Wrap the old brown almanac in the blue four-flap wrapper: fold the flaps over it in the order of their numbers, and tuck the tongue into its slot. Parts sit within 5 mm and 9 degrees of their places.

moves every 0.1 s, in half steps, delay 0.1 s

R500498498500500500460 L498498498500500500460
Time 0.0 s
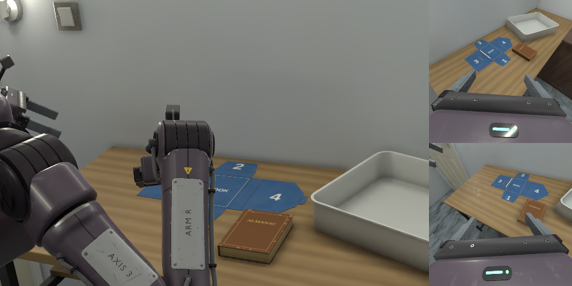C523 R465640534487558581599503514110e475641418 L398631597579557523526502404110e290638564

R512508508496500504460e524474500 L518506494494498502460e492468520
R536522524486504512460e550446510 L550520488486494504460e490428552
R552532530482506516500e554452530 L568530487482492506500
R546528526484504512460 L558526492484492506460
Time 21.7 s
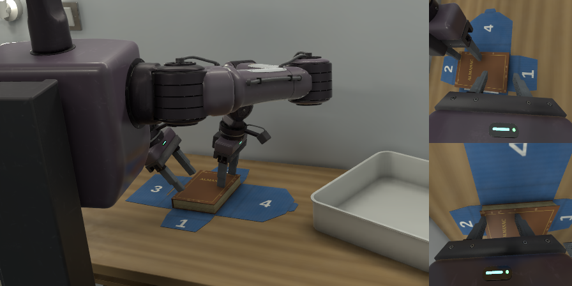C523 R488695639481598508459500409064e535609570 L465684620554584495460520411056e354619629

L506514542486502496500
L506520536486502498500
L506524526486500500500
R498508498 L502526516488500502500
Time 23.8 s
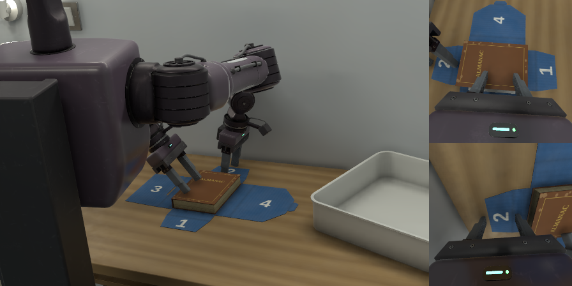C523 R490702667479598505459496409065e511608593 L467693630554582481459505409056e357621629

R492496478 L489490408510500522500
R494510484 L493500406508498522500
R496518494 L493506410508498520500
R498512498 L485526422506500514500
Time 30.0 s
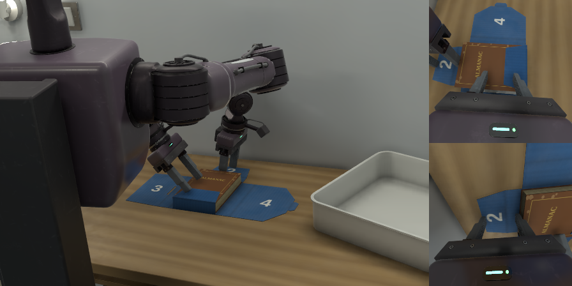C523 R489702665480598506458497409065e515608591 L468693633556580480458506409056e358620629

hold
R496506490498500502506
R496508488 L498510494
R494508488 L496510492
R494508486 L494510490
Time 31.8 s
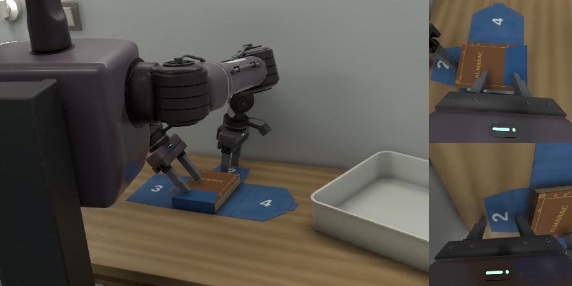C523 R490702668480598506458497409064e510608594 L467693632556580479458506409056e357621629

R496504490
R494504484
R492502482
R492500482
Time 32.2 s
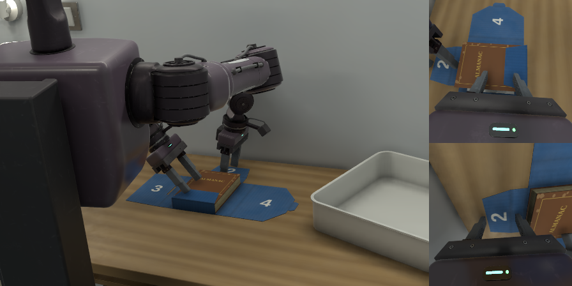C523 R490702667480598506458497409066e512608593 L467693632556580479458505409056e357621629

R494492488
R496486492
R500490498
R504500506
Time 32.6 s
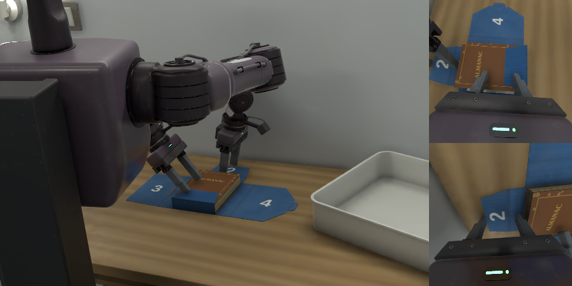C523 R489700666480598506458497409065e513607592 L467693632556580479458505409056e357621629

R504508506
R498512498
R496506488
R492498482
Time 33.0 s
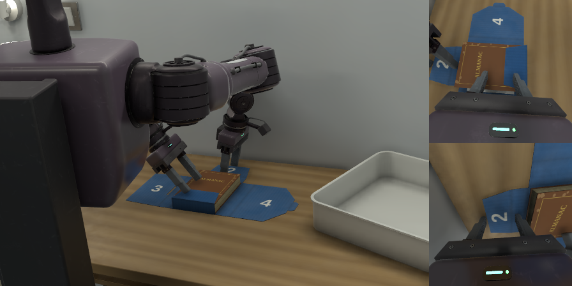C523 R490702667480598505458496409065e510608593 L467693632556580479458506409056e357621629

R494490484
R494482488496498502500
R496478488488498506500
R496478488480500510500
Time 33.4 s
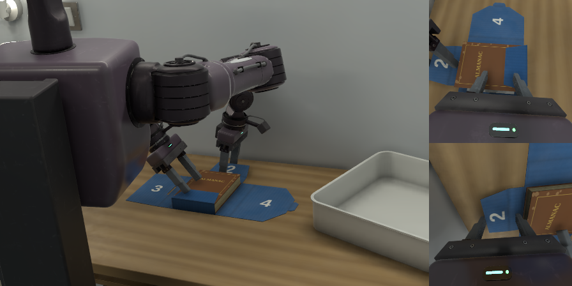C523 R489699666479598504458495409067e513607592 L467693632556580479458505409057e357621629

R492478486480500510500
R490478484486500506500e454488526
R490482480492500504500
R492484474
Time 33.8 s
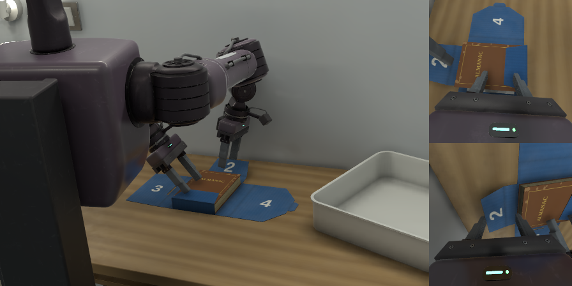C523 R489694665474596494459483411066e504605597 L467693632556580479458505409057e357621629

R494484470496498502500e520484492
R498482470496498502500e520478494
R498488480
R500496490
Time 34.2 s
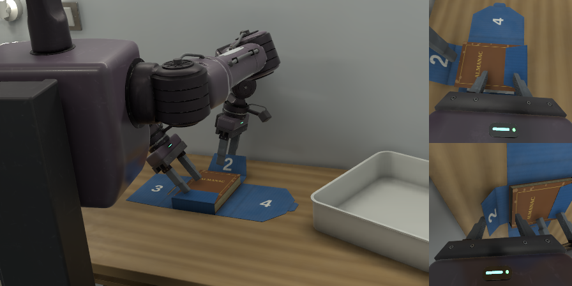C523 R488691660473596492460481411065e510600594 L467693632556580479458505409056e357621629

hold
hold
hold
R498486480498500500500
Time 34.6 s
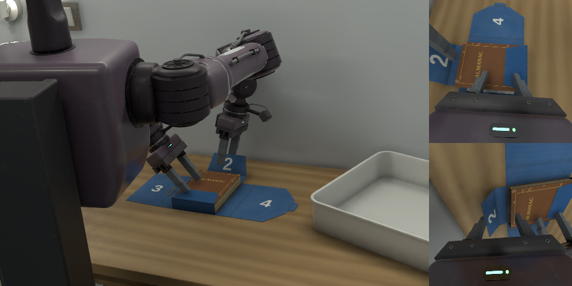C523 R489691660473596492460481411065e511600594 L467693632556580479458505409056e357621629

R496474462496500502500e530478484
R500470454496500502500e536470478
R500476452e536474474
R498484450e540480470
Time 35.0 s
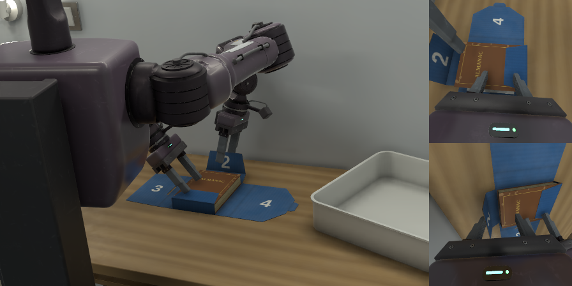C523 R488686652472595489460478411065e517596590 L467693632556580479458505409056e357621629

R498492448502500498500e540488464
R496500448504500498500e540496462
R492508450508500498500
R492516454510500496500
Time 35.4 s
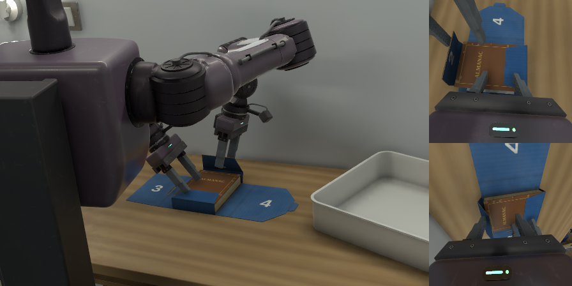C523 R488685641473596492459481410065e528592581 L467693632556580479458505409056e357621629

R492520460510500494500
R492524468512500494500
R492528474512500494500
R494526480510500494500
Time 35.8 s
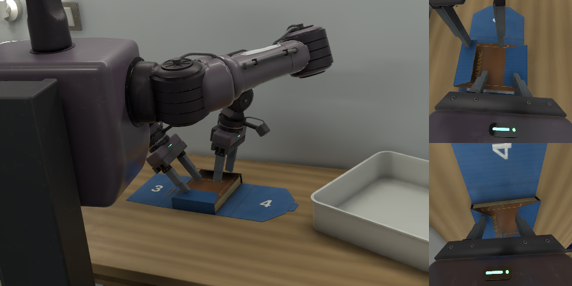C523 R486690633478597501459492409065e535594572 L467693632556580479458505409056e358620629

R494524484510500496500 L498508500504498500500
R494522486508500498500 L494500504502486502500
R494518490506500498500 L488490508498472506500
L484480512498466506500
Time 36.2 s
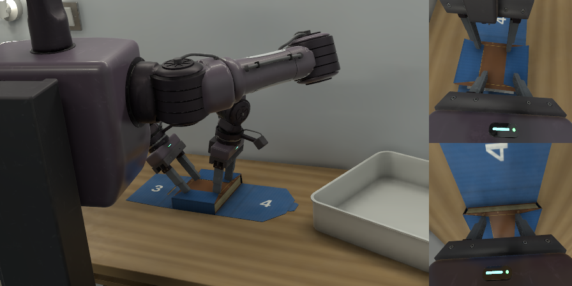C523 R486695630480598509459500409065e538597568 L467693632556581483465504406056e357621629

L484478512498466504500
L478486512496466504500
R496510494498500500500 L476490514496466506500
L474492516496466506500
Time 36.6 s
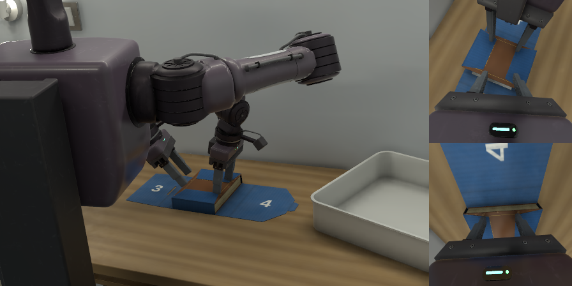C523 R486695630481598510459501409065e538597568 L463689635556583495491500400056e351621628

L474494516496468504500
L472496518496468504500
L472496516496466506500
L472496516496466506500
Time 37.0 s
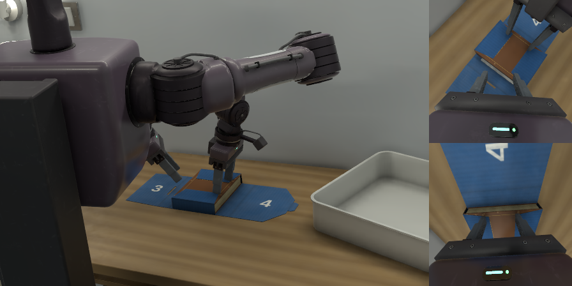C523 R486695630481598510459501409065e538597568 L457688639552585506517497401056e347621627

L472494516496468506500
L472496516494468506500
L474498516494466504534
L474502516496466506500
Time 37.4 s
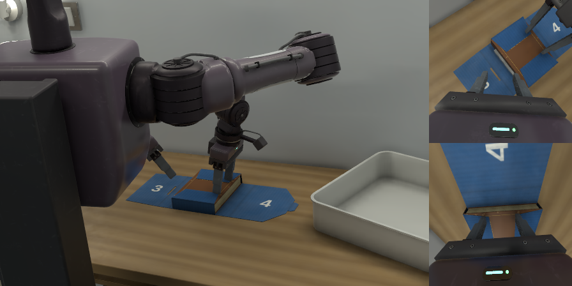C523 R485695630481598510459501409065e538597568 L451687643546588516542494409056e345621626

L474504518496468506500
L478506518496468506500
L478510518496466506500
L480512516496466506500
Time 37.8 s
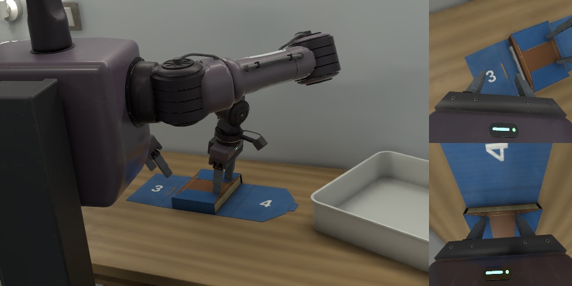C523 R485695630481598510459501409065e538597568 L446689647537590523564494423073e345621626

L482514516496468506500
L482516518496468506500
L482518518496466506500
L482520518496466504500
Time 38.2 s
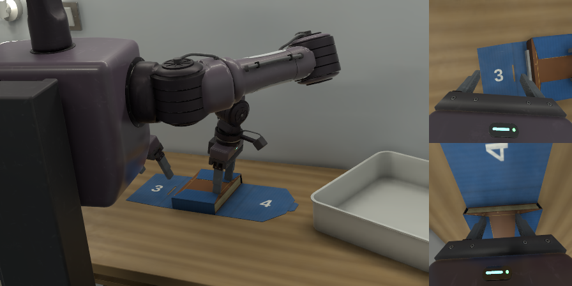C523 R485695630481598510459501409065e538597568 L442692651526592528582495442090e349623627

L484520514496470504500
L490526506498482504500
L498532500
L500528498
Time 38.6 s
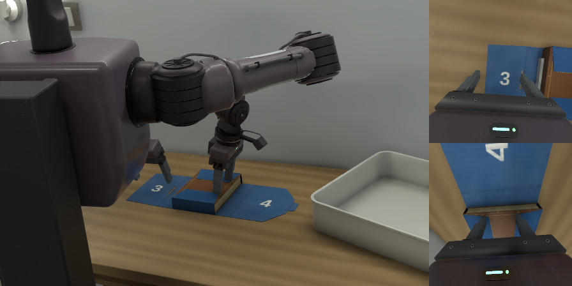C523 R485695630481598510459501409065e538597568 L439698654518594530591496458090e353625627

L500518498500500500500
hold
L498502500
hold
hold
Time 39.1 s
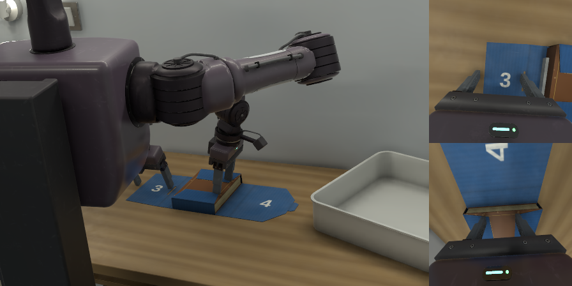C523 R485695630481598510458501409065e538597568 L440701654517594530591496458090e353626626

L508502494
L516502490500502498500
L518502488
L514500490
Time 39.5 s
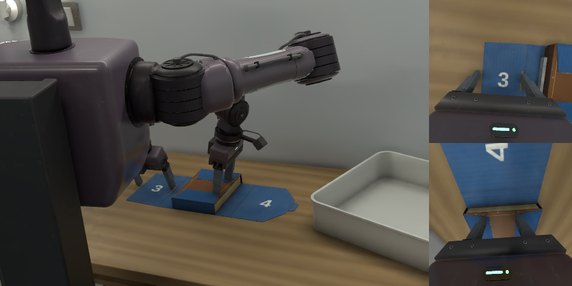C523 R485695630482598509458501409065e538597568 L441701653517594530591497458091e355627626

L508492496
L504484496
L496486500
L490498504
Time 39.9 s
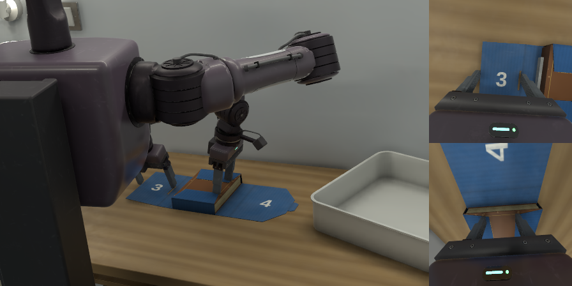C523 R485695630482598509458501409065e538597568 L442700653517594530591497458091e356626626

L492508502
L500510498
L508506494
L512498492
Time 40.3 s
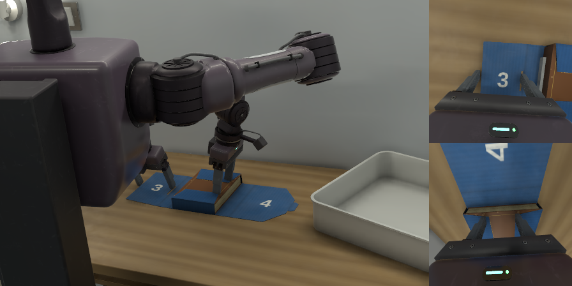C523 R485695630481598510458501409065e538597568 L441701653518594530591496458091e354627626

L510488492
L508478494498500496500
L506474494492500486500
L504472496488502474500
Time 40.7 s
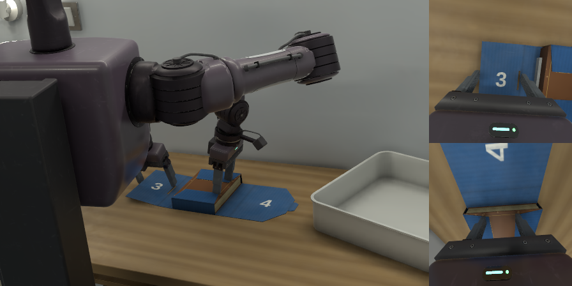C523 R485695630482598509458501409065e538597568 L442699652519594529591495458092e356626626

L504468496484502468500
L504462496484500468500
L506460494484500468500
L508462492484500466500
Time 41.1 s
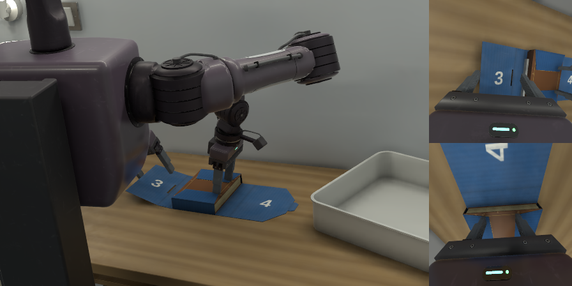C523 R485695630482598509458501409065e538597568 L442692652540590519587470460091e343626624

R496508494 L512462488486500464500
L514462486486500464500
L518460480488498466500
L520460472490498468483
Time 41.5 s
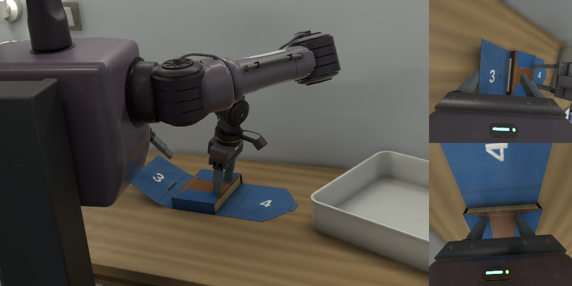C523 R485695630481598509459501409065e538597568 L445683650562578511576445465091e332627619

L518466468492496472500
L512474470494494478500
L506486482498496486500
L500496494
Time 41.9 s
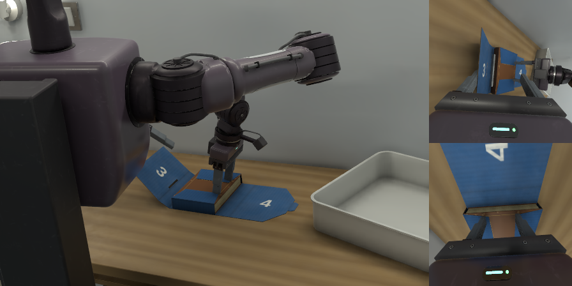C523 R485695630481598510459501409065e538597568 L449677644575565509565430470088e326630613

hold
hold
hold
hold
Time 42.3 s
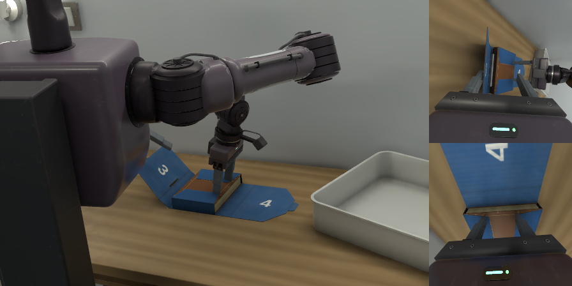C523 R485695630481598509459501409065e538597568 L448677644576564510564429470074e325630612

hold
hold
L502500498
hold
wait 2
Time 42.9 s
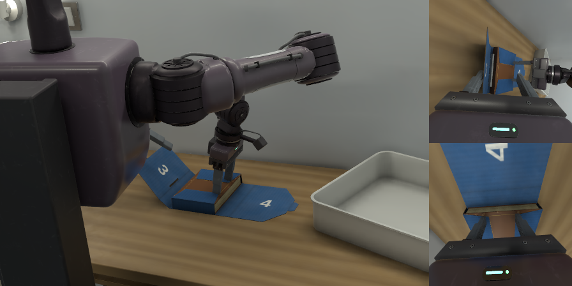C523 R485695630481598509459501409065e538597568 L449677644576565510564429470074e325630612

L508486480500498496484
L520476460502494490468
L526480450504490490500
L532488446506490492500
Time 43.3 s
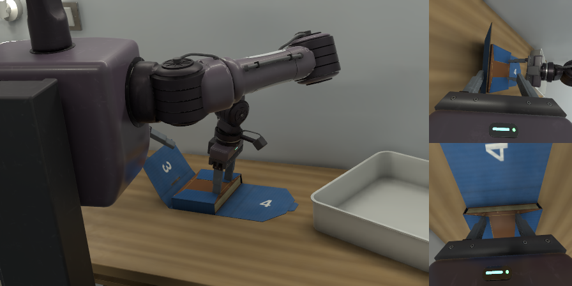C523 R485695630481598509459501409065e538597568 L452674638578561513562427471074e324631611

L540492440506492492500
L544498438508490494500
L546508440508490496500
R496510494498500500500 L544516446506492498500
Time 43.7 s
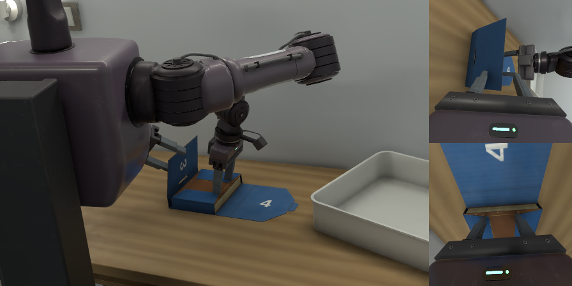C523 R485695630481598509459501409065e538597568 L461673626580556522561426472051e328638609

R496510494494500492500 L538522458504496498500
R498512494490500484500 L534526470504498500484
R498512494488500480500 L524528482506498508500
R498512494490500482500 L516526488508500514500
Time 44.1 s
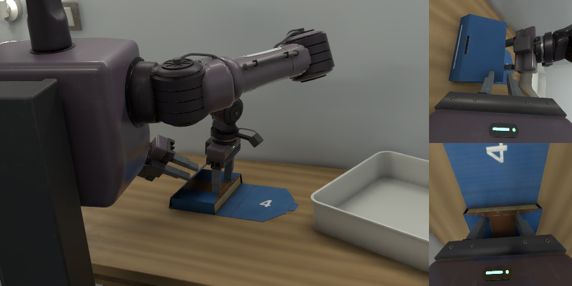C523 R485695630490599505458501409065e535597572 L470679618578556527562427471026e336646606

R498512494494500490500 L508526494508500514500
L500522498506500514500
L496520500506500514500
L496520502506500512500
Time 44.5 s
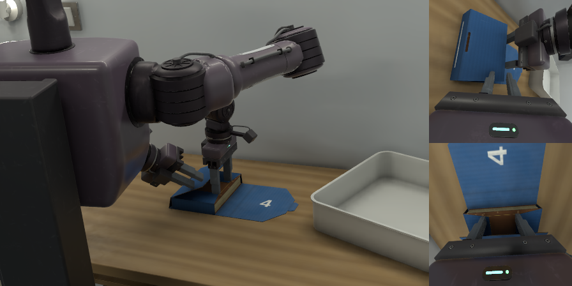C523 R485695630496600502458500409065e531596577 L471684617572563530570436468025e342648608

L496524500504500510500
L496526500504500508500
L498524502
L498524500500500502500
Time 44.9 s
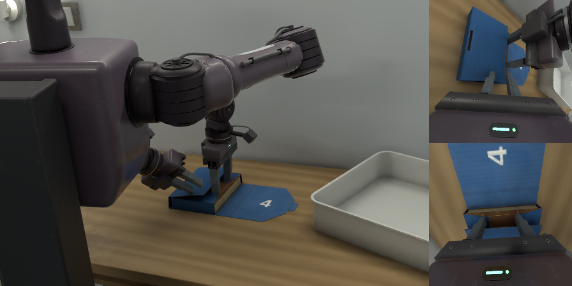C523 R485695630496600502458500409065e531596577 L470688617567567532574442465026e344648608

L500518500
hold
hold
R500498494504500508500
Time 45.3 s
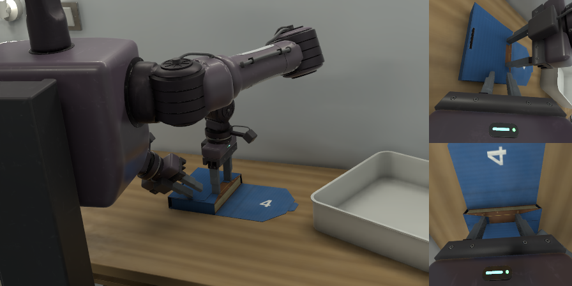C523 R485695630497600502458500409064e531596577 L470690617567567533574443465025e344648608

R504484492508500516500
R502476494510500520500e532494454
R496476502510500520500e522492464
R474488510506500512500
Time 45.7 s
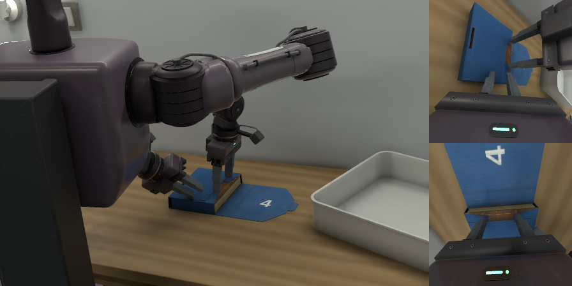C523 R486692629485599507458500409065e536595570 L470690617567567532574443465025e344648608

R456500518
R464518514
R482528506 L498502502
R494520500 L498488502
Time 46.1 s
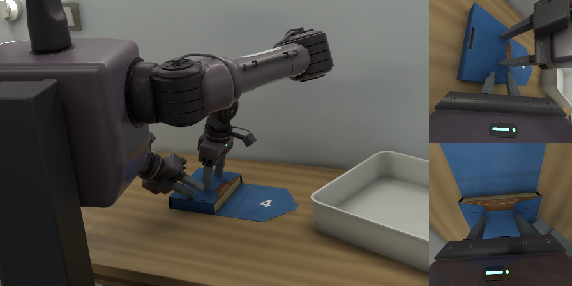C523 R479694632482598509458500409065e535596572 L470690617567567532574442465025e344649608

L492476502500500500495
L464480512
L432494525
R498510500500500500500 L420504533
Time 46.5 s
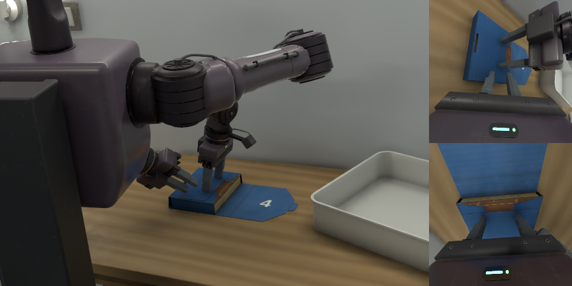C523 R479694632481598509458500409065e535597573 L465687619567567532574443465026e341647608

L426512533
L456526522
L486540508
L500538500
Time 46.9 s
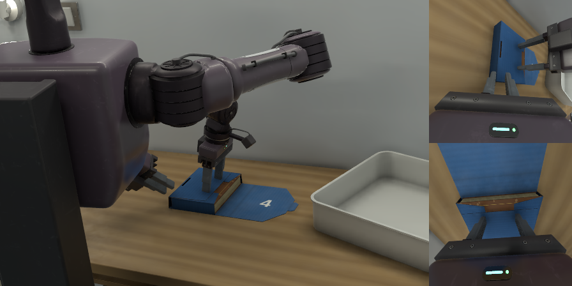C523 R479694632482598508458500409065e534597573 L452691624567567532574442465020e327641605

R498508500 L502526498
R498494500 L500512498
R500482500502498500520
R514482492504486496500
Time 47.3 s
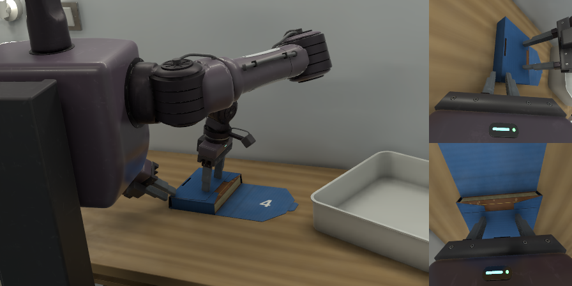C523 R479693632481598508458500409065e534597573 L453695624568566532573441465022e327642604

R528490484504474490500
R534496482506468488500
R534496484506468488500
R534496484504468488500
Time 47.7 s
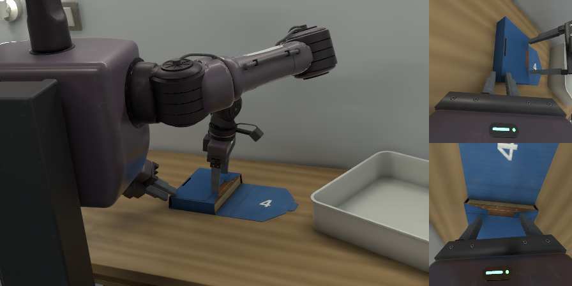C523 R485691629487599509477506403085e537595570 L453695624568566532573441465021e327642604

R532498484504468488500e508484486
R532498484506468488500e506484488 Le506500506
R534496484506468486500 L496510500
R534496484506468486500
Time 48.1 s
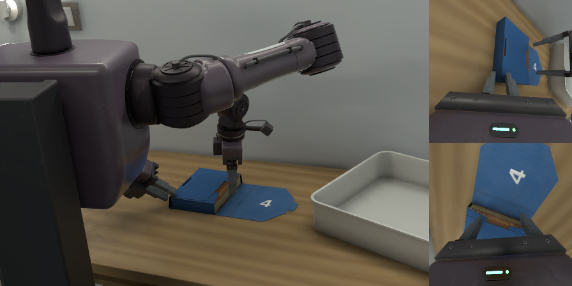C523 R493691626493599511503511401085e539592566 L453695624568566532573441465021e327643604

R534500484504468488500
R532500484504468488500
R532500486506468488500
R532500486506468488500
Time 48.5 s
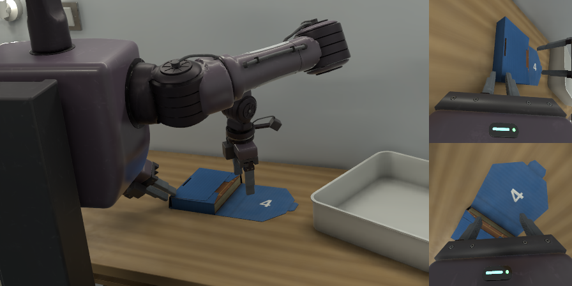C523 R500691623500599514529513405085e541590561 L453695624568566532573441465022e327642604

R532502484504468488500
R530504484504468488500
R530504486506468488500
R532506486506468486500e512514466
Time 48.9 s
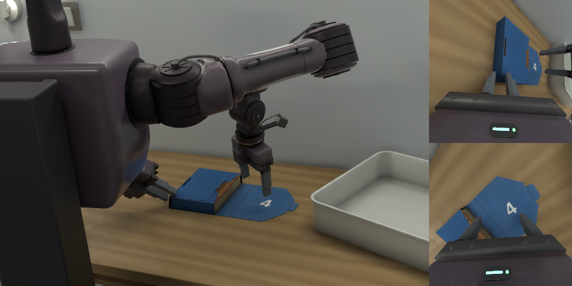C523 R508691620505598519553514416085e544590555 L453695624568566532573441465022e327642604

R532508486506468486500
R530508484504468488500
R530508486504468488500
R530508486506468488500e510516458
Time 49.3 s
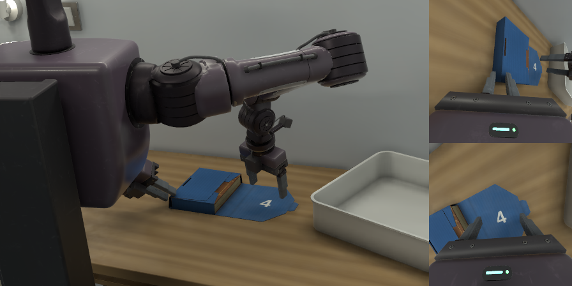C523 R515693617509597524573511433085e546592546 L453695624568566532573441465021e327642604

R530510484506468488500e510518454
R530508486506468488500e508512456
R526510488504470488500e504514462
R512522492502482492500e500520482
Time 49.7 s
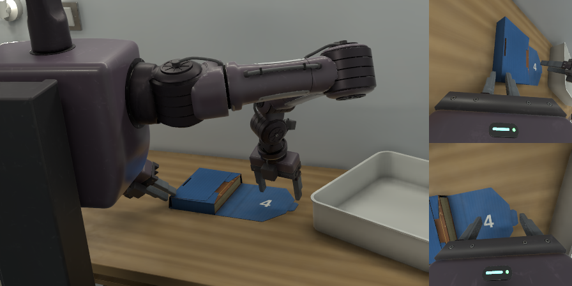C523 R522695614510594531588506453085e548595536 L453695624568566532573441465021e327642604

R502530500e502514506
R498526502
R496516500
R496508498
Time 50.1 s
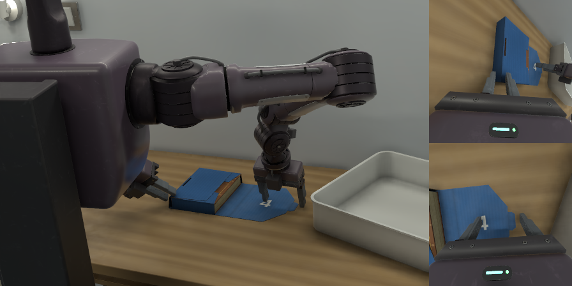C523 R523701614511594532591504458085e548598535 L453695624568566532573441465022e327642604

hold
hold
R490502502
R484502506
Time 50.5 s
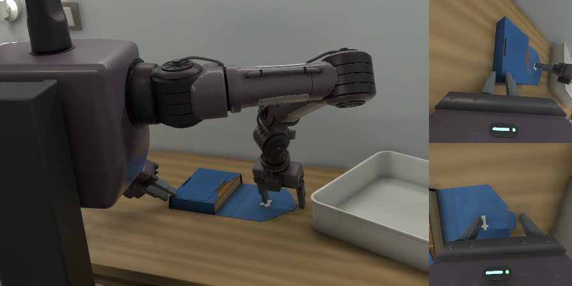C523 R523702614512594532591503458085e548598535 L453695624568566532573441465021e327642604

R482502508
R484500506
R490492504
R496484500
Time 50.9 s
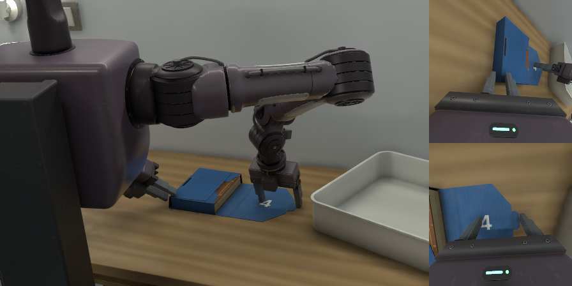C523 R521702615512594532591502458086e548598538 L453695624568566532573441465021e327642604

R502488498
R508498494
R506508496
R496512500
